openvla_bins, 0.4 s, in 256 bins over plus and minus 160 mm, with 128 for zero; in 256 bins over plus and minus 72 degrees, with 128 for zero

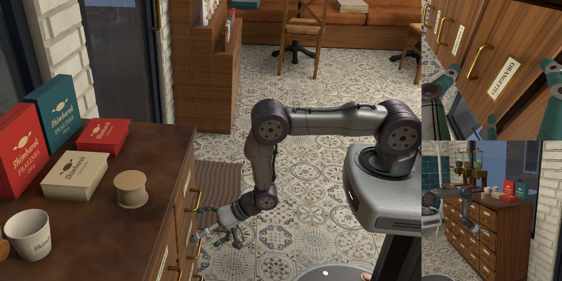R -18 273 1110, -74 55 40, -67 -69 -28, 119, tips 0 -55 124, 65 38 118, -63 36 120. Camera 1447, 0 -85 -53

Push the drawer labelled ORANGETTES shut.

153 132 127 129 131 120 255 128 126 128 115 120 137 139 122 135
